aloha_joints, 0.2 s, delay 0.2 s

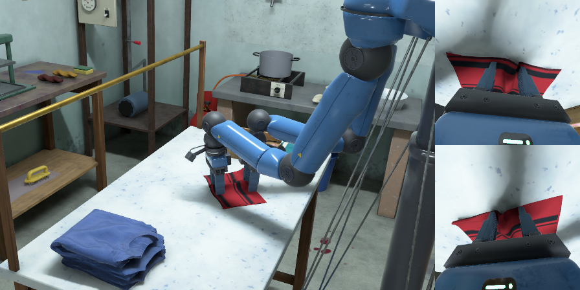R joints -29 1 107 1 -105 -8, 400 -33 14, 4 4 -100, -61 79 0, 47. L joints -21 17 87 5 -107 -119, 488 37 15, -8 -6 -100, 62 -79 0, 47. Torso joints 670. Base. Camera -20 1340 759, 34 -86 -39, -92 -39 5
[-0.371, 0.293, 1.515, 0.088, -1.860, -2.084, 0.50, -0.512, 0.019, 1.869, 0.011, -1.834, -0.147, 0.50, 0.670, 0.000, 0.000, 0.000]

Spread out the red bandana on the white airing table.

[-0.371, 0.292, 1.504, 0.088, -1.849, -2.086, 0.46, -0.512, 0.018, 1.858, 0.010, -1.822, -0.147, 0.46, 0.670, 0.000, 0.000, 0.000]
